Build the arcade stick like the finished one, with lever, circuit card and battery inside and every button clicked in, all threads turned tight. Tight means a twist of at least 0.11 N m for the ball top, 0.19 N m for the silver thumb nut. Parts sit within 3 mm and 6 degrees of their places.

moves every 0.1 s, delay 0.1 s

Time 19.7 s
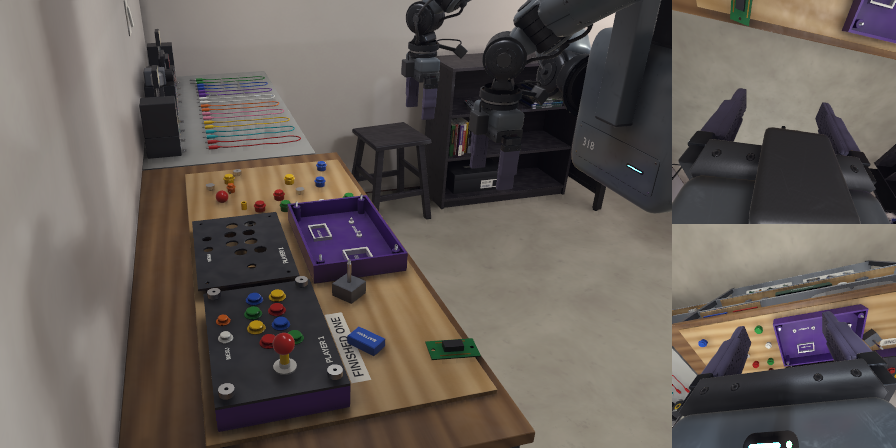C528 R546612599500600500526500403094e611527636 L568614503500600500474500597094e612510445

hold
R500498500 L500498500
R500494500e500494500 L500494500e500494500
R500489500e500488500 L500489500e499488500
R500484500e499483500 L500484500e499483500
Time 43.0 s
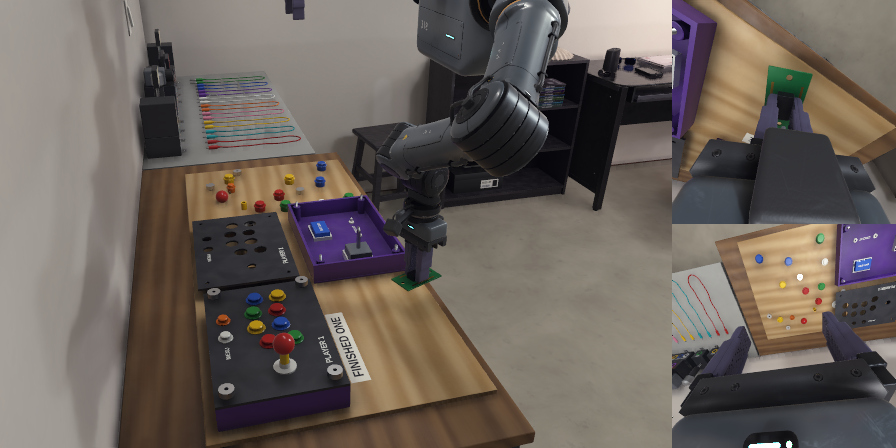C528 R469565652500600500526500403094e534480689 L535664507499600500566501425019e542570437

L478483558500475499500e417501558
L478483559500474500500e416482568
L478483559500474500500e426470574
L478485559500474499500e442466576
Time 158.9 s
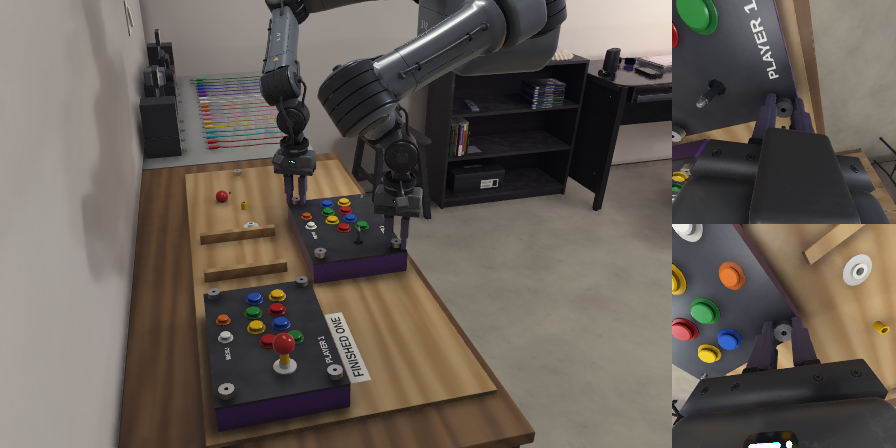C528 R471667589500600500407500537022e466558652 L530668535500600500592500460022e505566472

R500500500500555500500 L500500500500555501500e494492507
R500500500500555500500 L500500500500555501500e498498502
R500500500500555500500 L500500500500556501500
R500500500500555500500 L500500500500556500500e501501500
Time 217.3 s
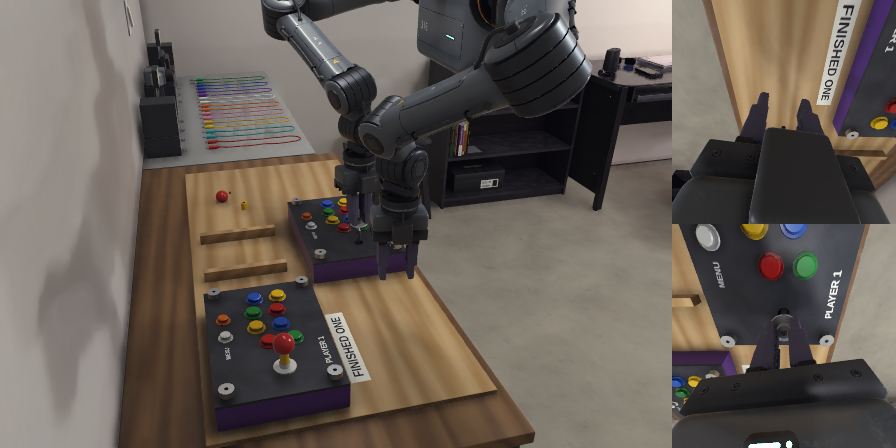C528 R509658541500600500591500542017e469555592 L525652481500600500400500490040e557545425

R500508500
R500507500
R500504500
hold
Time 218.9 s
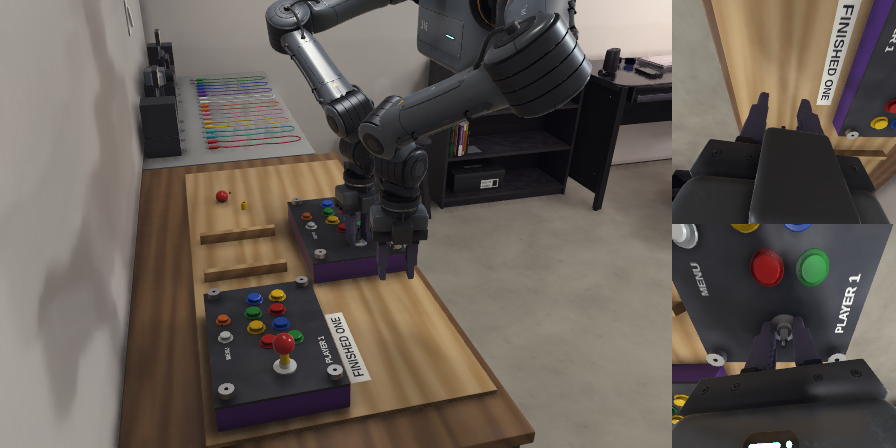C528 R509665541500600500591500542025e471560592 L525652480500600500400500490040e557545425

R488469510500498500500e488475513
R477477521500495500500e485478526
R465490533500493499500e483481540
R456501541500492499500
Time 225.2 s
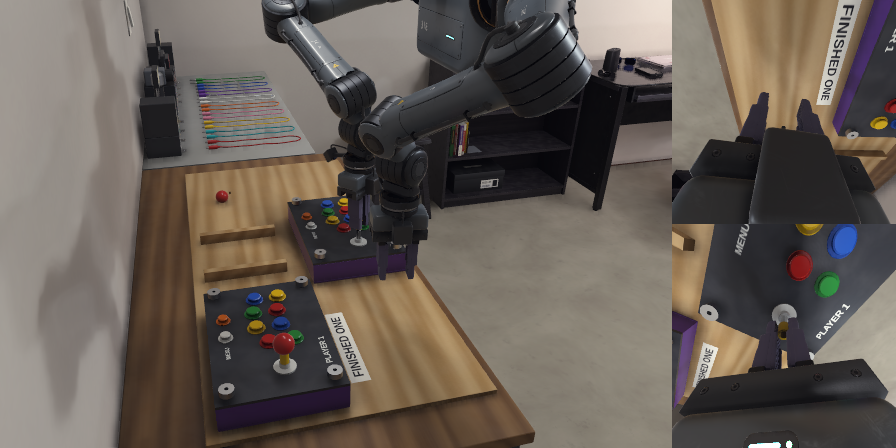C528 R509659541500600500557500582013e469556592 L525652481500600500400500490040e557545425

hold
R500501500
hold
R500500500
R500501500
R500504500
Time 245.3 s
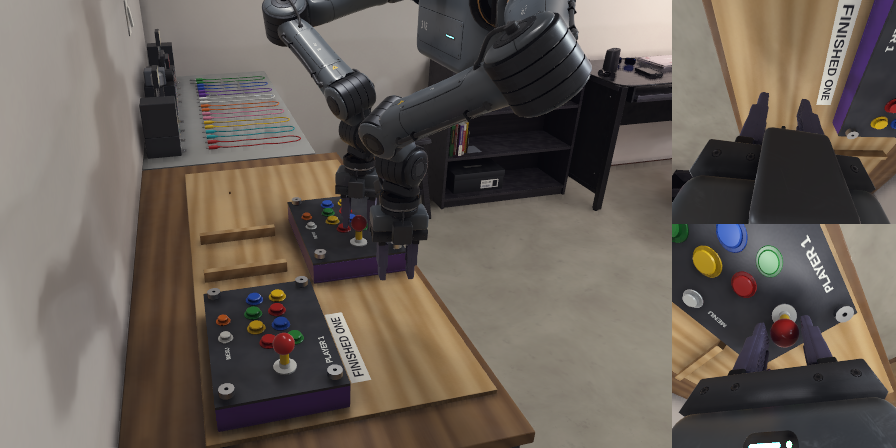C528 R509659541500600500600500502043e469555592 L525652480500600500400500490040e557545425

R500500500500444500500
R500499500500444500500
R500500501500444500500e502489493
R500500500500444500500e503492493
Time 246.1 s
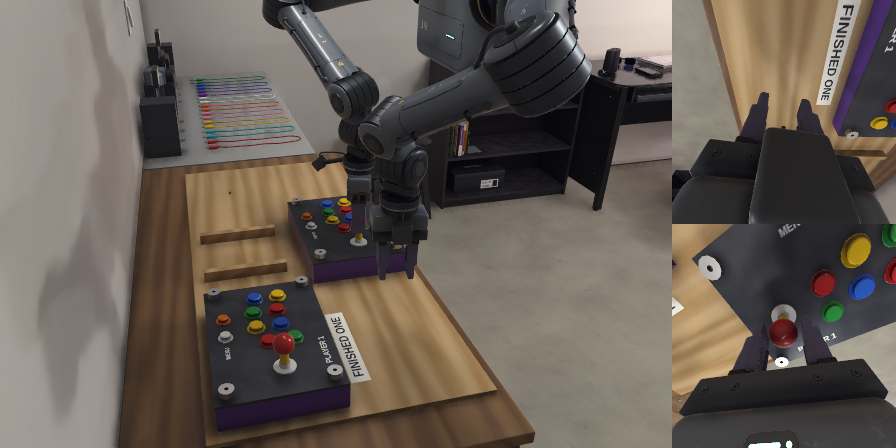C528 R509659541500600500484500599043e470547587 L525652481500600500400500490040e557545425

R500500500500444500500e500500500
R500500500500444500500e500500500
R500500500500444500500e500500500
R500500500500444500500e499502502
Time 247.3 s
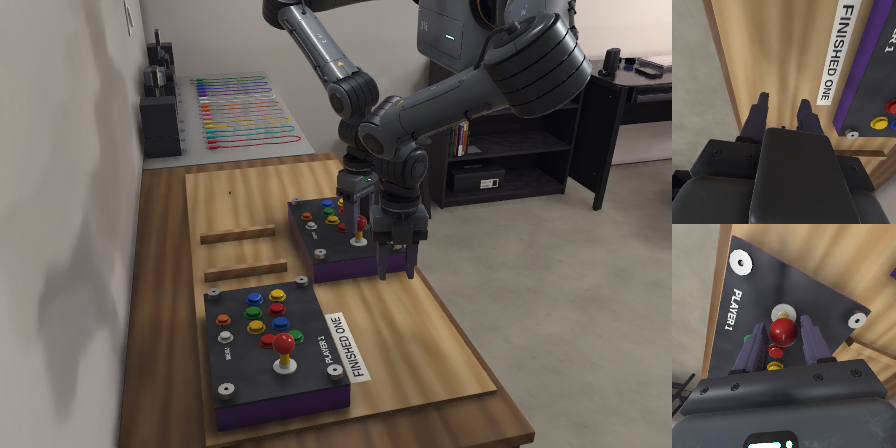C528 R509659541500600500439500421043e470547587 L525652480500600500400500490040e557545425

hold
hold
hold
hold
R500500500500524500493
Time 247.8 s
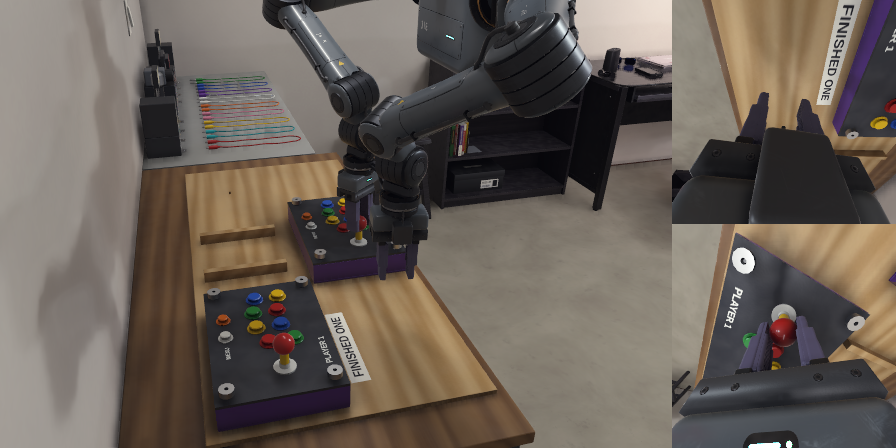C528 R509659541500600500439500420033e470547587 L525652480500600500400500490040e557545425

R500500500500548500504
R500501500500556500500
R500500500500556500500
R500500500500556500500
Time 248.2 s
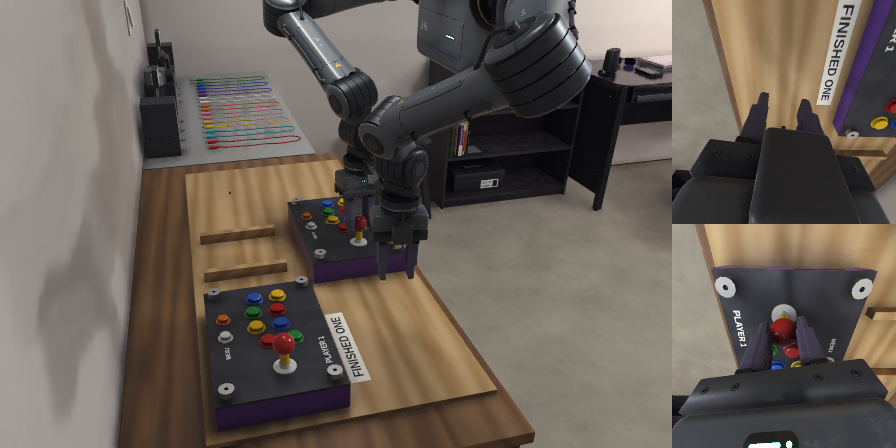C528 R509659541500600500403500476033e469555592 L525652480500600500400500490040e557545425

R500501500500556500500
R500501500500556500500
R500501500500556500500e501505502
R500501500500556500500e500500500
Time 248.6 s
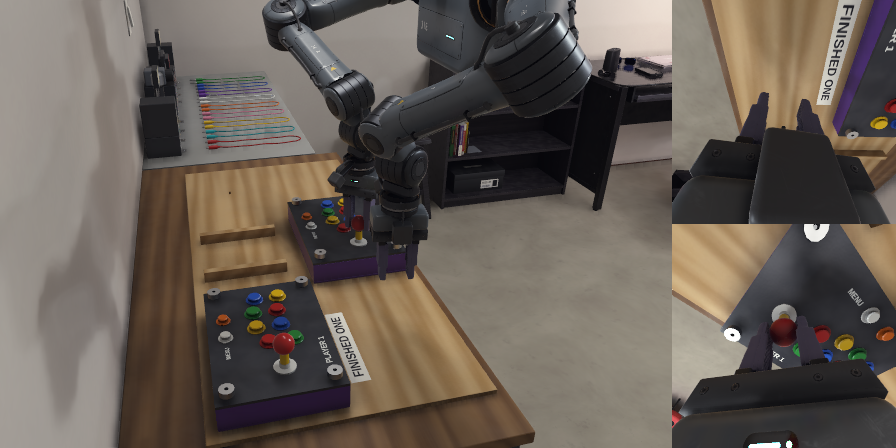C528 R509659541500600500419500558033e469561595 L525652481500600500400500490040e557545425

R500501500500555500500e500499499
R500501500500556500500e500502501
R499501500500556500500e500500500
R499501500500556500500e500498499
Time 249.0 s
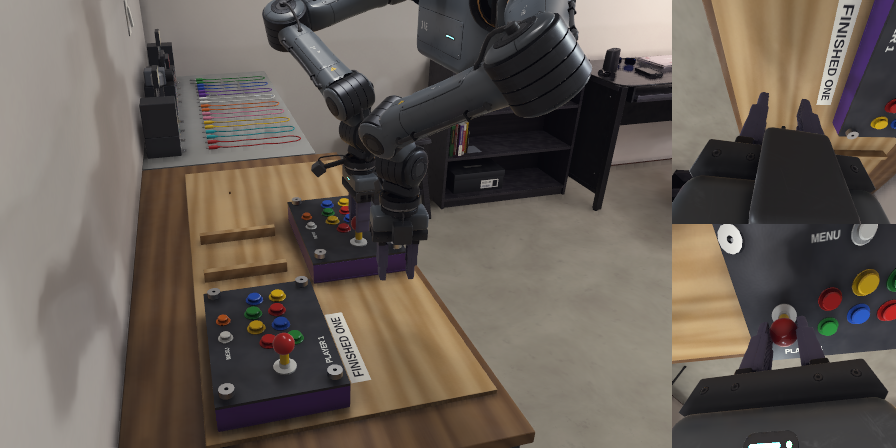C528 R509659541500600500491500600033e469561595 L525652480500600500400500490040e557545425

R499501501500556500500e500499500
R500501501500556500500e501500499
R500501501500556500500e501501499
R500501500501556500500e501501498
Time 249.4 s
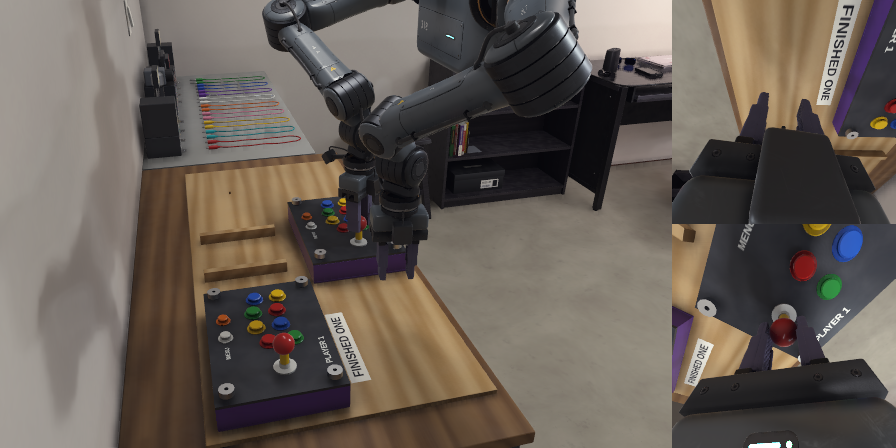C528 R509659541500600500569500572033e469561595 L525652480500600500400500490040e557545425

R500501500501556500500e500501500
R500501501500556500500e500501501
R500501501500556500500e500501501
R500501501500556500500
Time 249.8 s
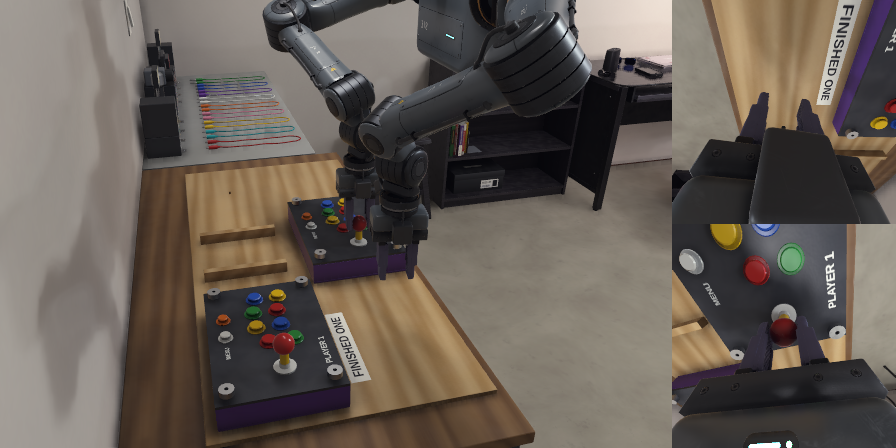C528 R509659541500600500600500495033e470561595 L525652480500600500400500490040e557545425

R500501501500552500510e502513506
R500501501500532500500
R500501501500511500500
hold
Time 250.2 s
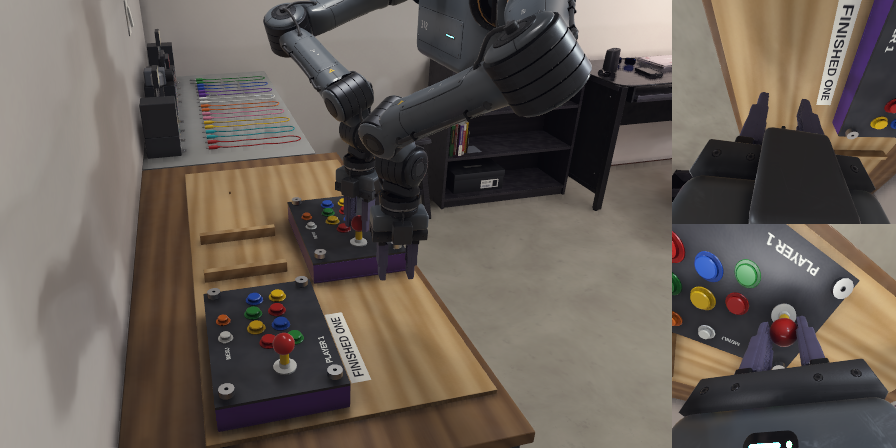C528 R509659541500600500579500439033e470564597 L525652480500600500400500490040e557545425

hold
hold
R500499499500496500500
R500499499500476500500
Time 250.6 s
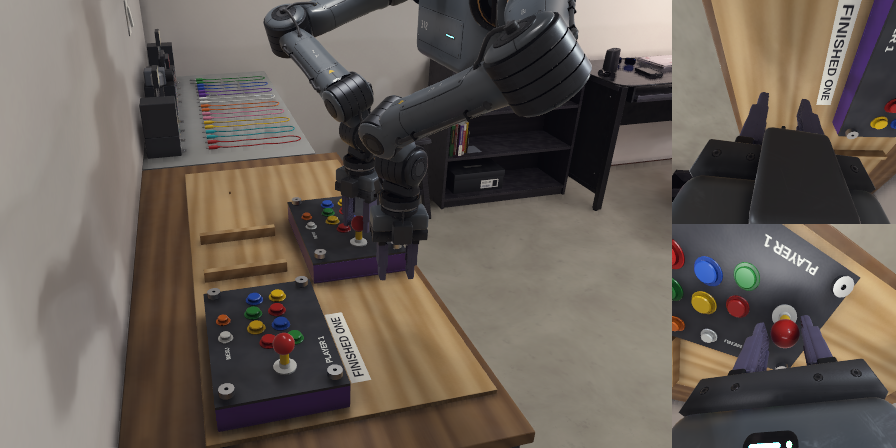C528 R509659541500600500580500439043e470564597 L525652480500600500400500490040e557545425

R500500500500455500500
R500500500500445500500e498481490
R500500500500444500500
R500500500500444500500
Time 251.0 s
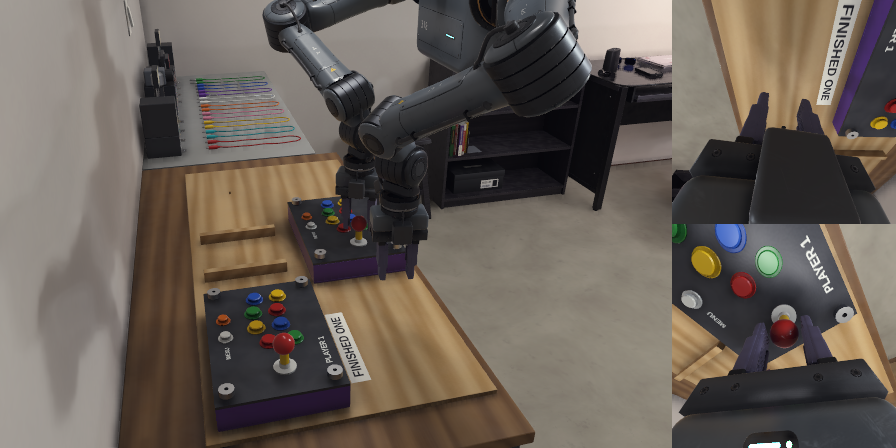C528 R509659541500600500599500513043e469557593 L525652480500600500400500490040e557545425

R500500500500444500500
R500500500500444500500e502480487
R500500500500444500500
R500500500500444500500
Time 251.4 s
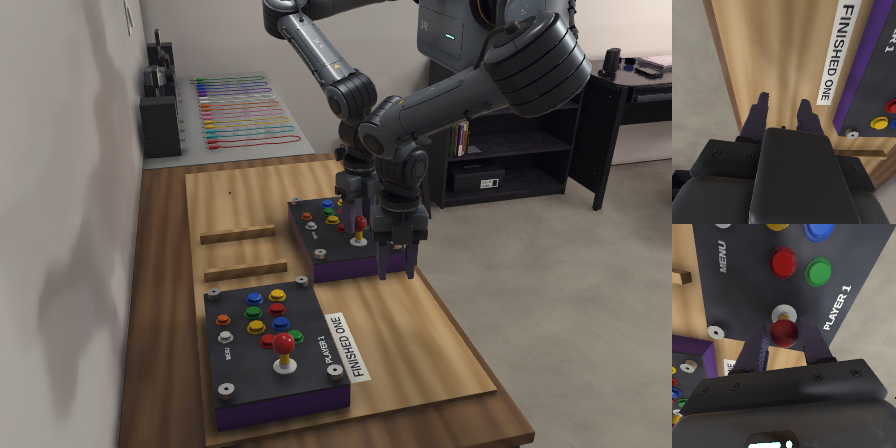C528 R509659541500600500555500583043e470549589 L525652480500600500400500490040e557545425

R500499500500444500500e502494495
R500499500500444500500e500499500
R500500500500445500500e500500500
R500500500500445500500e500500500
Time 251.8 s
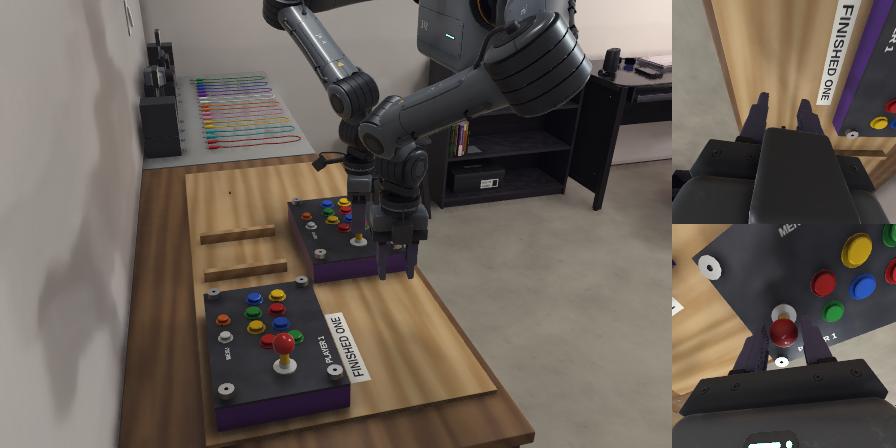C528 R509659541500600500483500599043e470547587 L525652480500600500400500490040e557545425

R500500500500444500500e500497499
R500500500500444500500e500500500
R500500500500444500500e499505503
R500500500500444500500e500500500
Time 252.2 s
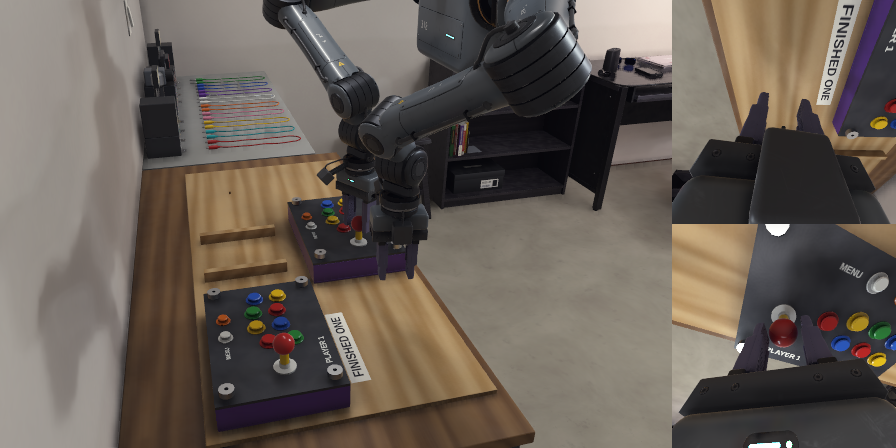C528 R509659541500600500415500552043e470548587 L525652480500600500400500490040e557545425

R500500500500444500500e500500500
R500500500500444500500e500497499
R500500500500444500500e500500500
R500500500500444500500e500500500
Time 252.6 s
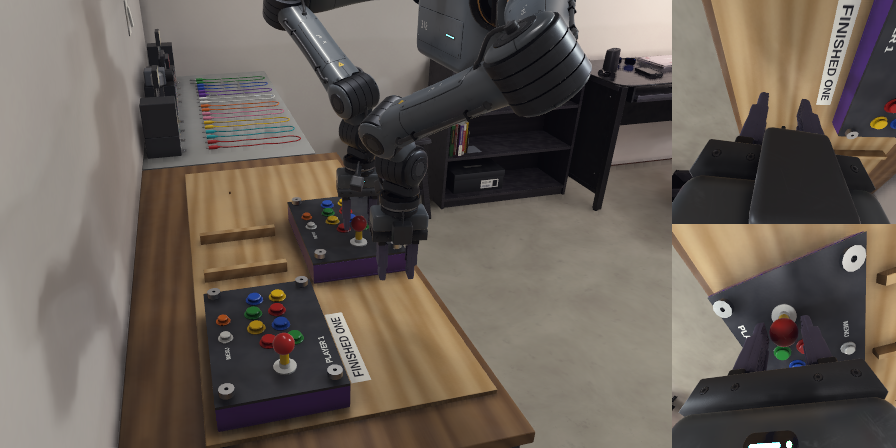C528 R509659541500600500405500470043e470547587 L525652481500600500400500490040e557545425

R500500500500448500484e500500500
R500500500500468500500
hold
hold
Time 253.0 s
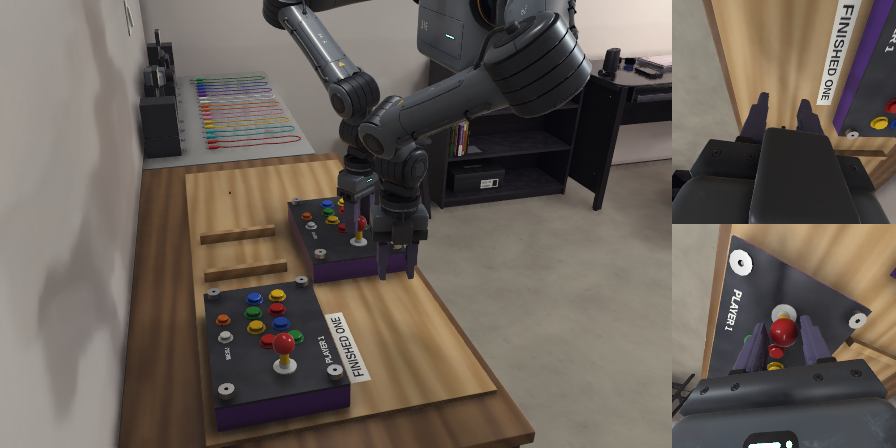C528 R509659541500600500439500421034e470547587 L525652480500600500400500490040e557545425

R500500500500504500500
R500500500500523500500
R500500500500544500493
R500500500500554500504
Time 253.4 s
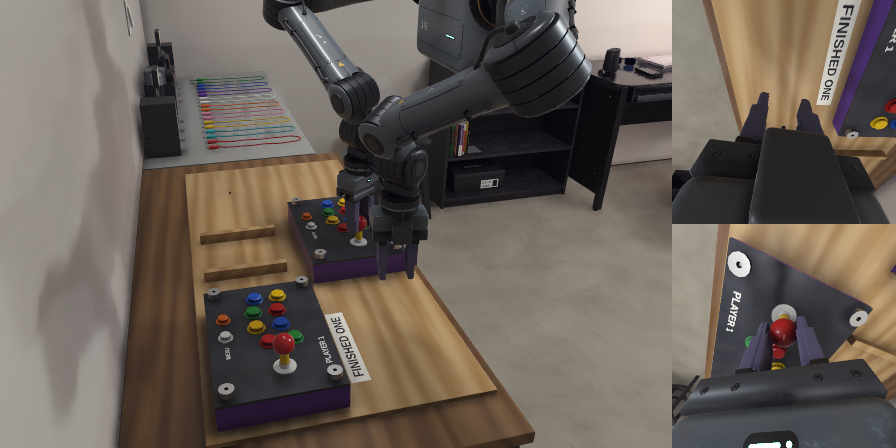C528 R509659541500600500422500438033e470551589 L525652480500600500400500490040e557545425

R500500500500555500500
R500500500500555500500
R500500500500555500500
R500500500500556500500
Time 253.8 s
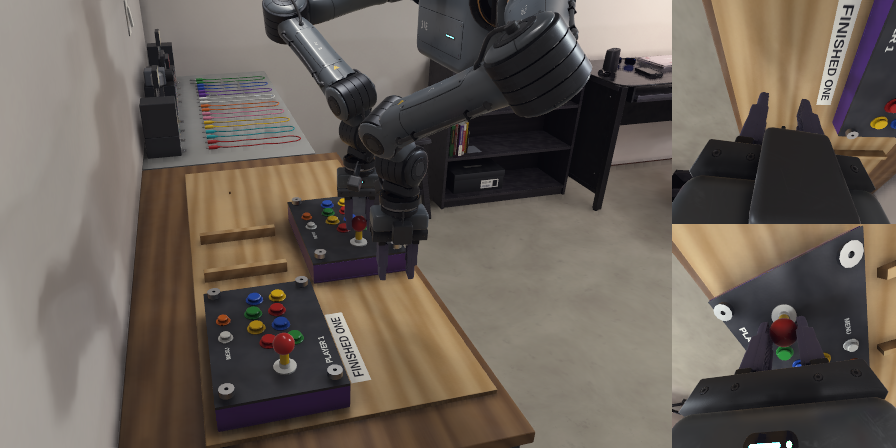C528 R509659541500600500402500517033e469559594 L525652480500600500400500490040e557545425

R500500500500555500500e500506504
R500500500500555500500e500501501
R499500500500556500500e500498499
R499500500500556501500e500501500
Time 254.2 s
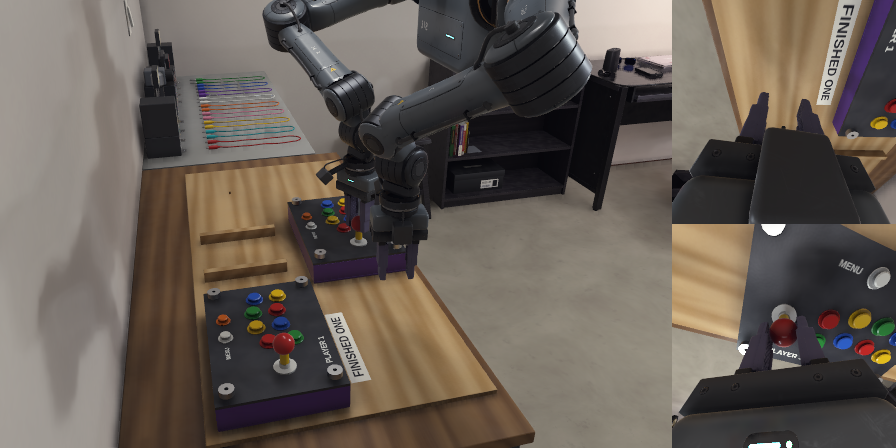C528 R509659541501600500448500585033e470561595 L525652480500600500400500490040e557545425

R500500500500555501500e500499499
R500500500500555500500e501502500
R500500500500555500500e500499499
R500500500500556500500e500501500
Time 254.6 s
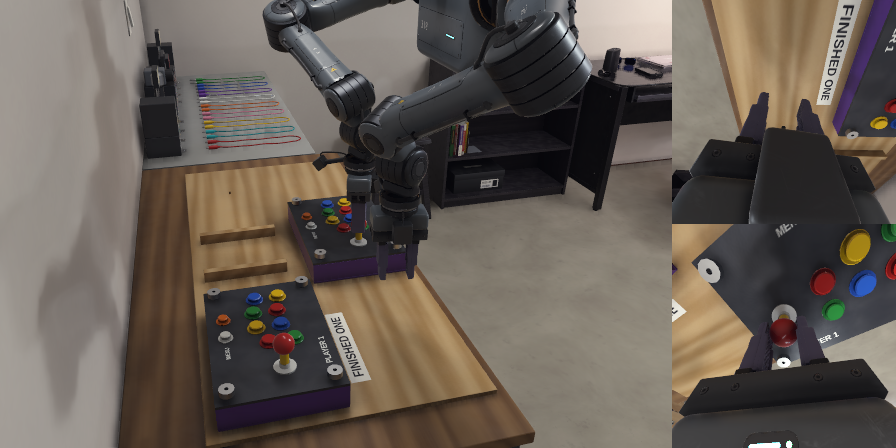C528 R509659541500600500529500596033e470561595 L525652480500600500400500490040e557545425

R500500500500556500500e500500500
R500500500500555500500e500502501
R500500500500555500500e500499499
R500500501500550500500e500499500
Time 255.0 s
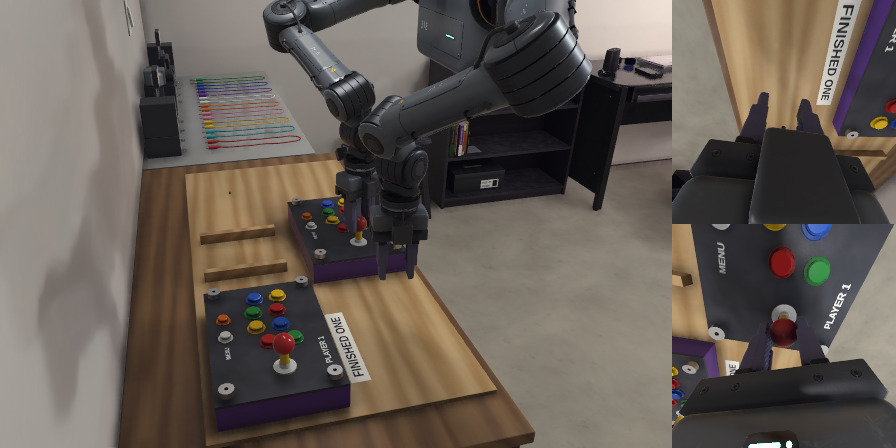C528 R509659541500600500590500543034e470561595 L525652480500600500400500490040e557545425

R500500500500544500500e500503502
R500500500500541500500e499498500
R500500501500540499500
R500500500500541500500e500507505
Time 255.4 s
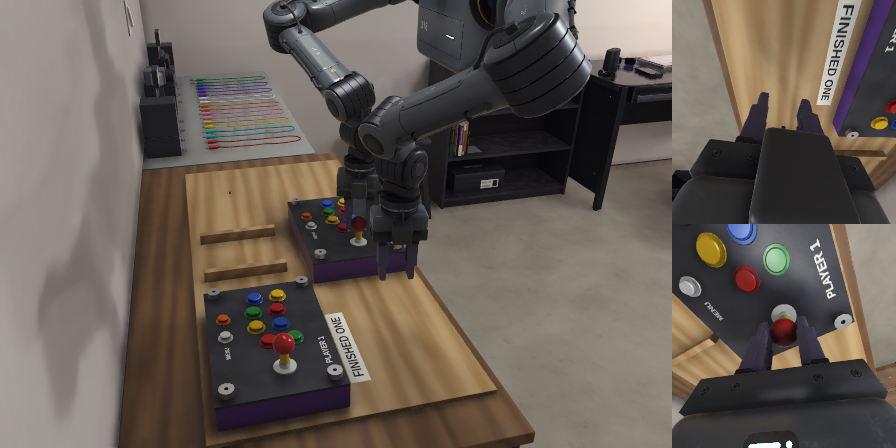C528 R509659541500600500598500479034e470562595 L525652480500600500400500490040e557545425

R500500500500538500500
R500500499500524500500
hold
hold
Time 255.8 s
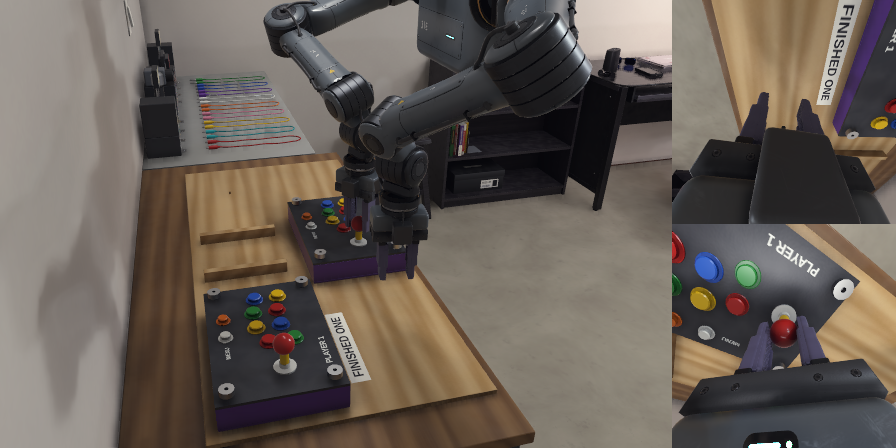C528 R509659541500600500580500440033e470564596 L525652480500600500400500490040e557545425

hold
R500501500500501500510
R500500500500501500509
hold
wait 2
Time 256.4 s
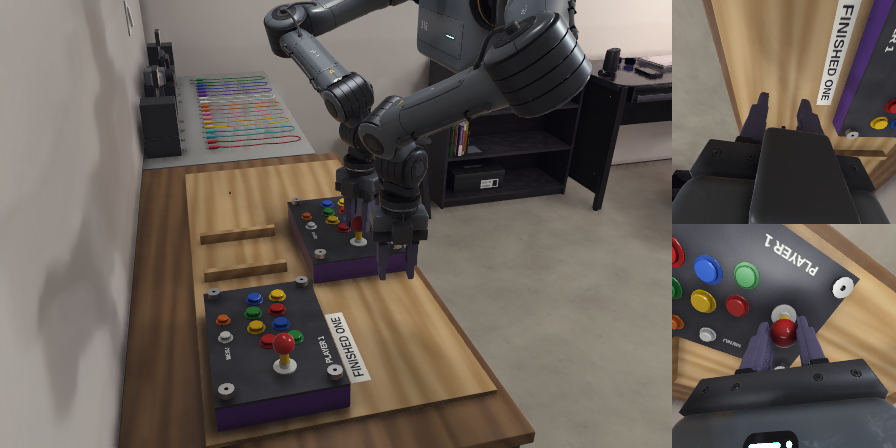C528 R509659541500600500580500440042e470564596 L525652480500600500400500490040e557545425

hold
R500493500e497489498
R500480500e494474494
R498472508500493500500e491468500
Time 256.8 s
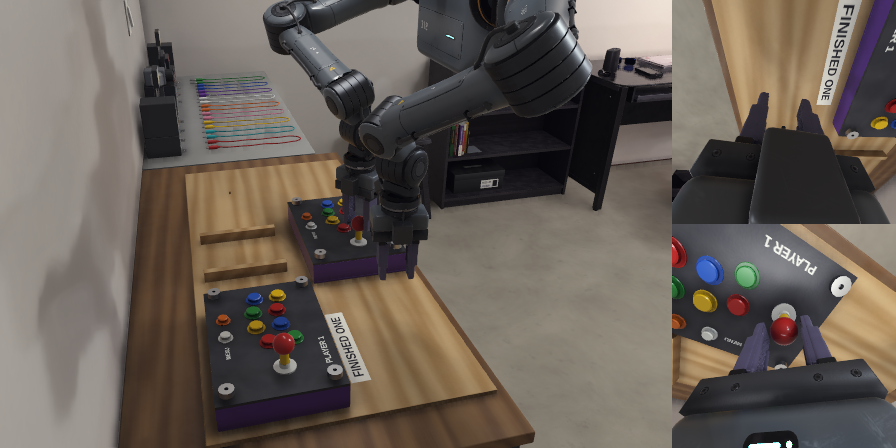C528 R509654541500600500580500441042e469559595 L525652480500600500400500490040e557545425

R494473522500483500500e487461511
R490479537500474500500e485464525
R486486547500467500500e485473539
R486491552501464499500e486478547
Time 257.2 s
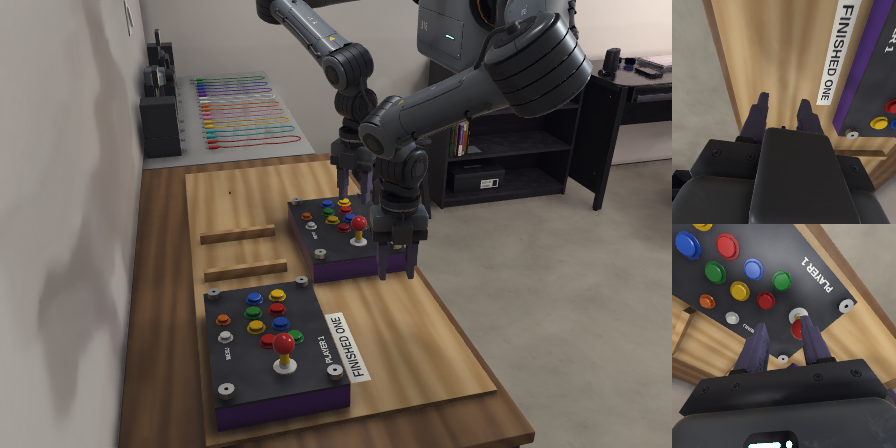C528 R505646555499600500596500473042e463544606 L525652480500600500400500490040e557545425

R485492553501464500500e490487553
R487493546500468500518e494489550
R491495535500475500500e498490538
R494497521500484500500
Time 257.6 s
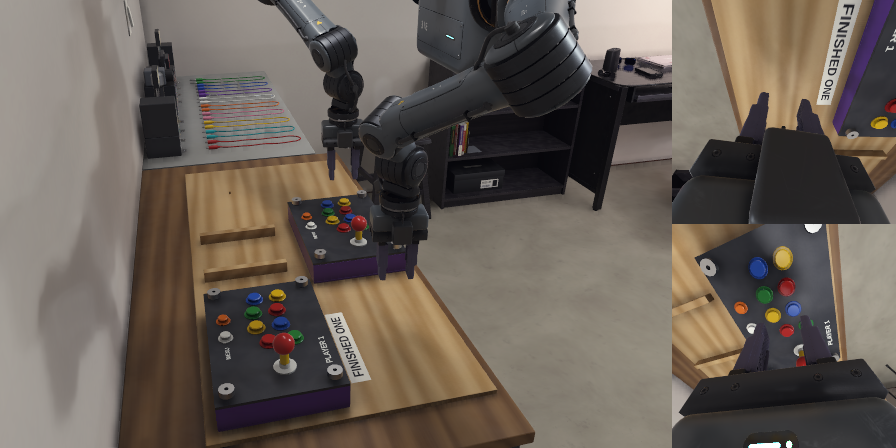C528 R500643576500600500598500520042e460539627 L525652481500600500400500490040e557545425

hold
R500500501501499500500
hold
hold
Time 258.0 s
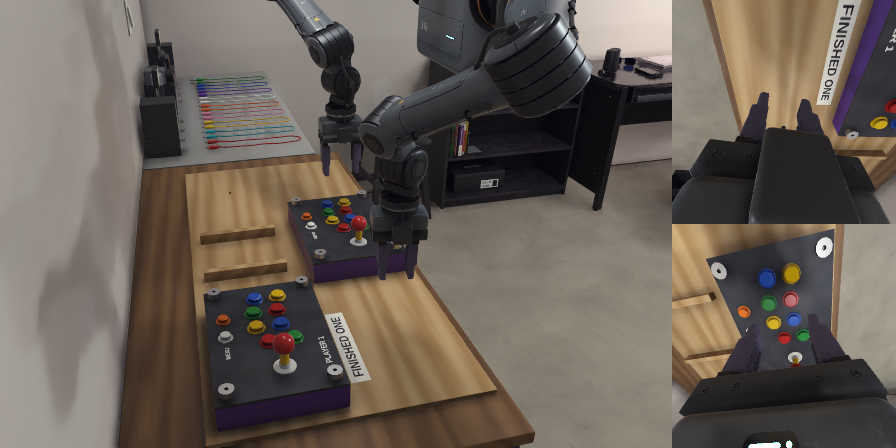C528 R499642577500600500597500525060e460538628 L525652480500600500400500490040e557545425

hold
hold
hold
hold
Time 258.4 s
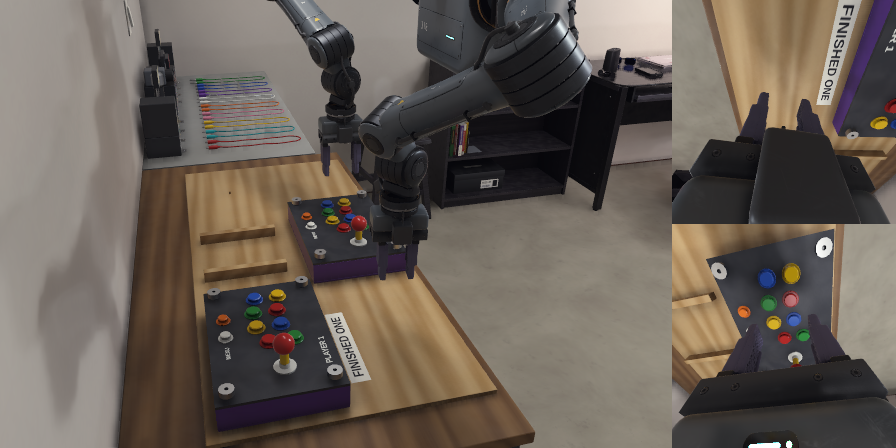C528 R499642577500600500597500525060e460538628 L525652480500600500400500490040e557545425

hold
hold
hold
hold
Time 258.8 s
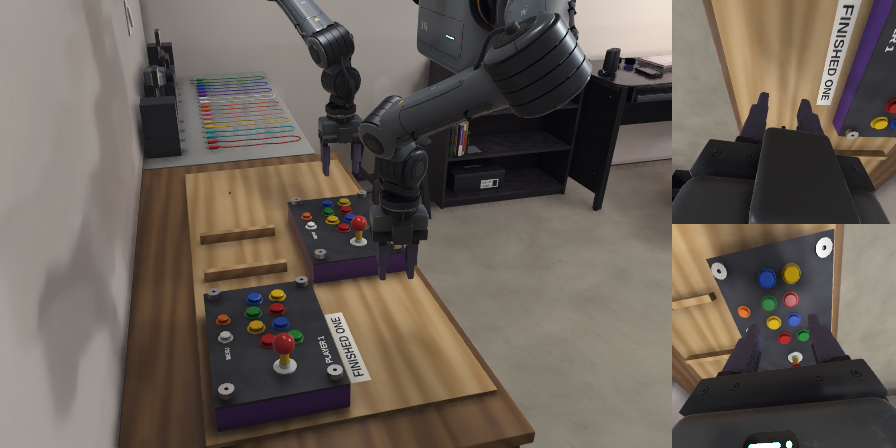C528 R499642577500600500597500525060e460538628 L525652480500600500400500490040e557545425

done
